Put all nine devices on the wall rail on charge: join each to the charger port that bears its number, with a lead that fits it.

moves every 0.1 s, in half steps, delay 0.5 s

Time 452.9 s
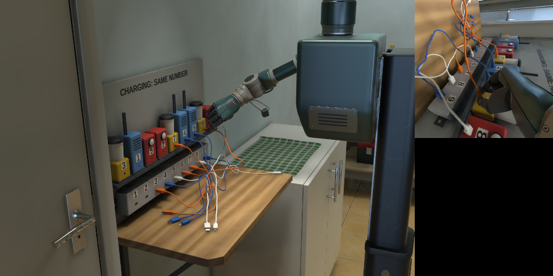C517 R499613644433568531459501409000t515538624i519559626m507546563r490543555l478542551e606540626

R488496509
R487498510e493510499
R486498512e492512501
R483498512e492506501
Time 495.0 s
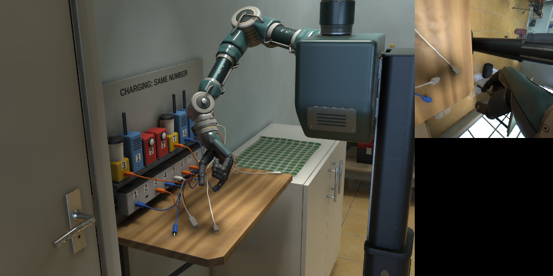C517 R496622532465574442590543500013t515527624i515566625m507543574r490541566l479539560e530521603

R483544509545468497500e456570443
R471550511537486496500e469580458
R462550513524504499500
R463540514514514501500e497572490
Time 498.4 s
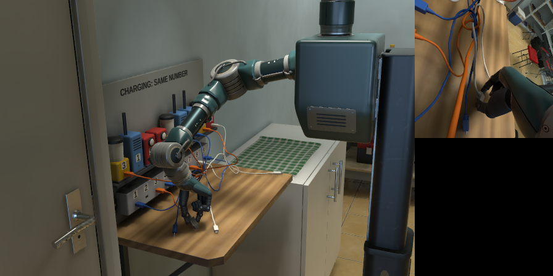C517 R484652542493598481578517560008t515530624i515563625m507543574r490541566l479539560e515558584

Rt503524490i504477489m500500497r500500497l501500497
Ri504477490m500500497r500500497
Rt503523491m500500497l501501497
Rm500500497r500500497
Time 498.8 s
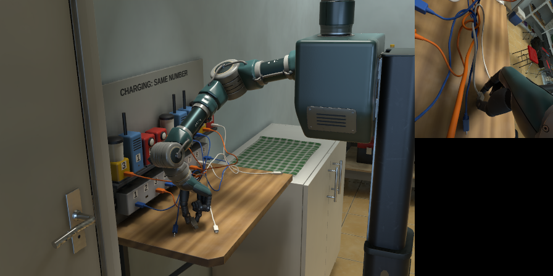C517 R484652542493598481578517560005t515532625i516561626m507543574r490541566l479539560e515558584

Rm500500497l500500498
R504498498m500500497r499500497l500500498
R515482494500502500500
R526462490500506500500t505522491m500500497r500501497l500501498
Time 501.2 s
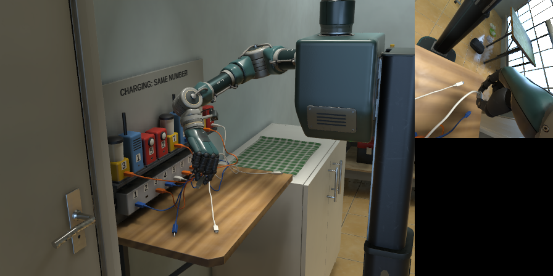C517 R490621542475596489563508422003t516534623i521560625m507545563r490543556l478542551e541549614

R483488505496558505500
R479492507498558506500
R477490507499558507500
R473490509498556506500
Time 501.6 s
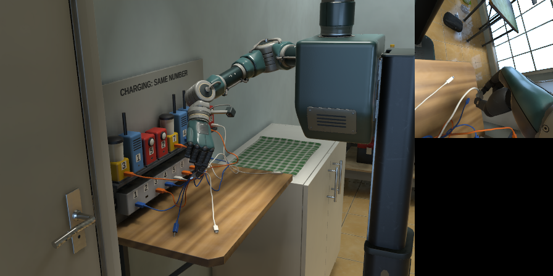C517 R487616544469595497524505403004t521534624i516559625m507545563r490543556l478542551e550545619

R469492511498546506500t499522492i503476490
R467494510499536507500e513572503
R465494508501532506500e521622496
R456506521500526503500e518630484
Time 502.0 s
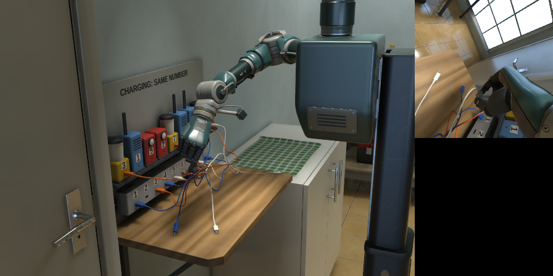C517 R483613546466594509482503402004t521534624i517560625m507545563r490543556l478542551e554540621

R437526535500516503500e503602474
R436550533504506508500e497576475
R451566523509502517500e510574475
R473564512511500521500e523576475
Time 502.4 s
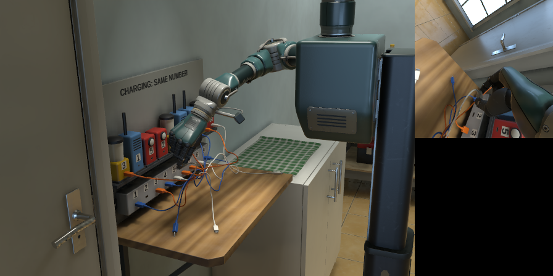C517 R476611549467592518452500413004t518534624i519560626m507545563r490543556l478542551e555545622

R489552504509500515500e521564476
R497532500504500508500t504523491i501476489e516542482
R500514497e509520492
R501504498502500501500
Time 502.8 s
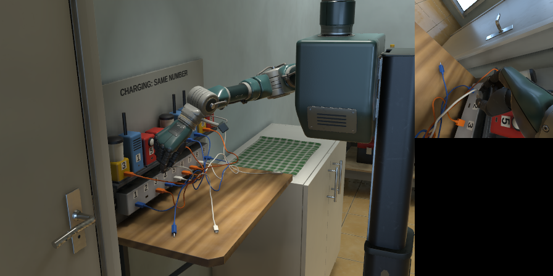C517 R464619556465591523443499418004t517534624i519560626m507545563r490543556l478542551e556568617

hold
hold
Rt500523491i504477490
R501500496502498501500
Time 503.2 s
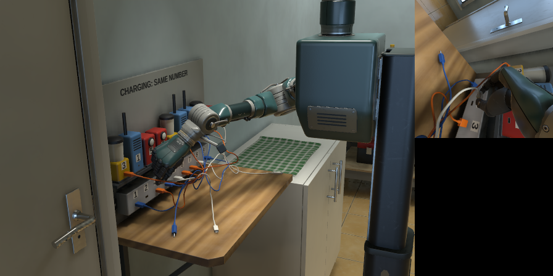C517 R461628558457586527443497418004t518534624i516560625m507545563r490543556l478542551e560581612

R500512497508494503500e505512494
R497526500515488507500t500524490i497475488e507524488
R498536503524480511500
R495540503530476516500
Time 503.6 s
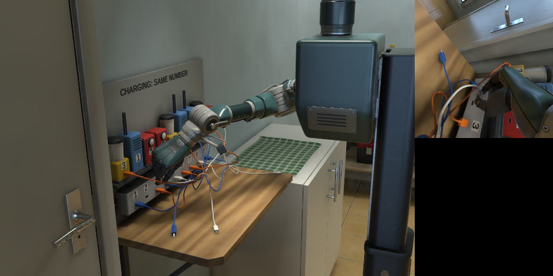C517 R461629558457586528443498418004t519534624i516560625m507545563r490543556l478542551e560582612

R493540502531476519500
R492538504526478518500
R490532503519484512500
R489526504511492506500
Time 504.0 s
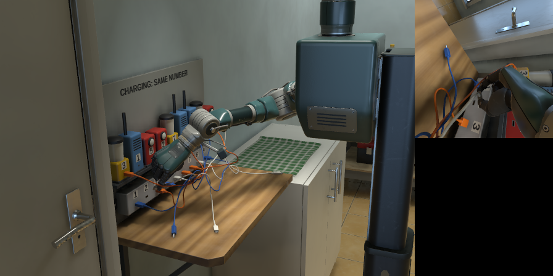C517 R460633559450580532450504413001t511536623i522559626m507545563r490543556l478542551e561585610

R493514502505496504500
hold
hold
hold
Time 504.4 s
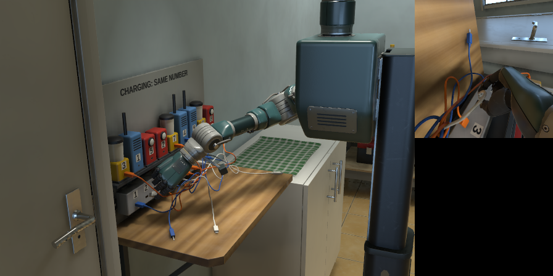C517 R458640560437568537462515409001t510537623i521560626m507545563r490543556l478542551e562587609

hold
hold
hold
hold
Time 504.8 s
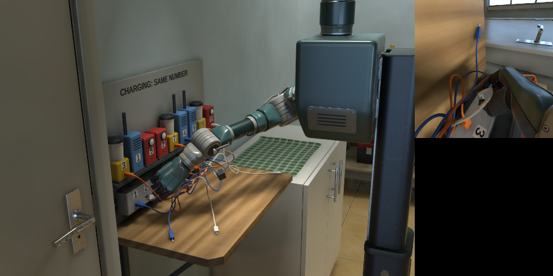C517 R456642560434565537465517408001t510537623i521560626m507545563r490543556l478542551e562588608

hold
hold
R502500497t507520493i498477490
R502500497500500500500t507517495i498480492
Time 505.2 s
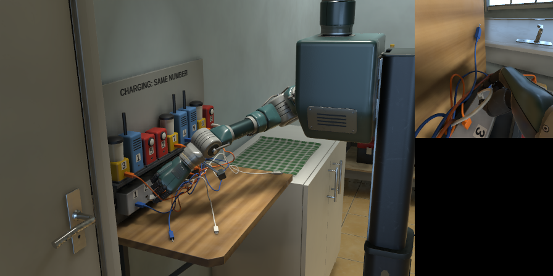C517 R456642561434565537465517408001t510537623i521560626m507545563r490543556l478542551e562588608

R502500497495500503500t507514495i496483493
R504500498489500507500t508512496i493485494
R502498497491500505500t508513496i498484494
R501498496t507514497i500485495
Rt505514496i502485495
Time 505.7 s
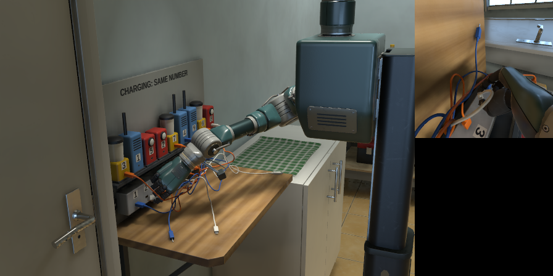C517 R457642560434565537465517408000t509537623i526558625m507545563r490543556l478542551e562588608

Rt503514496
Ri502485495
hold
Rt503513496i502486495
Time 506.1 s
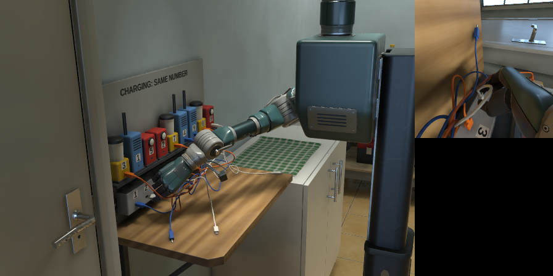C517 R457642561432565534464510407004t512534624i516560626m507545563r490543556l478542551e564589609

R500500497493508505500e517524485
R497502498485518509500e536552467
R500502497480524510500e543566455
R498502499480524512500e542564449
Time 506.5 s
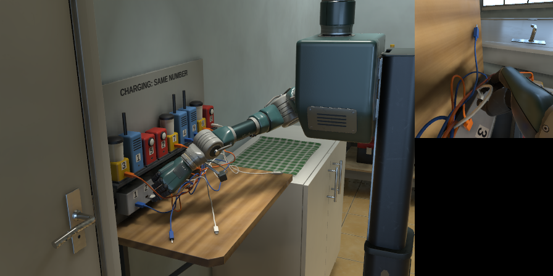C517 R457642560432565534464510407004t513534624i516560626m507545563r490543556l478542551e564589609

R498502499487516510500e530544462
hold
R500500500
hold
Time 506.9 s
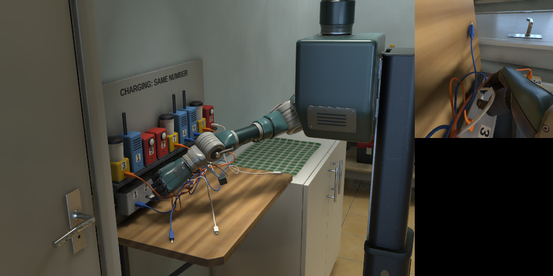C517 R456643560433566535454500411004t514534624i517560626m507545563r490543556l478542551e570598603

hold
R501498498501498498500e500498500
R502500501501496498500e499496504
R500500500e498496503
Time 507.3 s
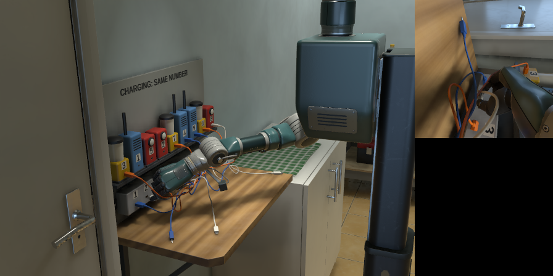C517 R456643561433565535448492415004t514533624i517560626m507545563r490543556l478542551e573603598

R497500500e498500499
R496498499500498500500e497504495
R496498499501498498500e497506495
R496498499e497504495
